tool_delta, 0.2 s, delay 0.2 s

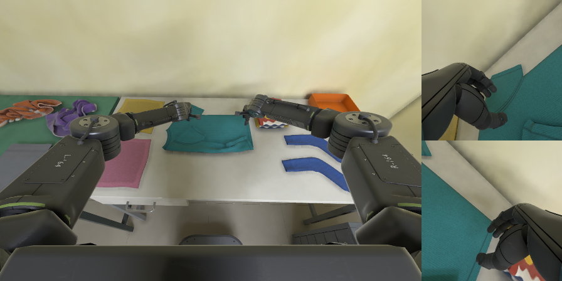R 172 578 537, 0 100 -1, 2 1 100, 36, tips 13 15 104, 17 64 105, 3 63 105, -11 63 102, -23 65 92. L -113 588 578, 1 98 21, -3 21 -98, 36, tips 13 -15 104, 18 -63 105, 4 -63 105, -10 -64 102, -24 -66 92. Base. Head 0 54. Camera 1430, 0 81 58, 100 0 0

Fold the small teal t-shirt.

R500500500500500500501t500499500i500500500m500501500r500500500l500500500 L500500500t500500500m500499500r500501500l500500500 B543500494
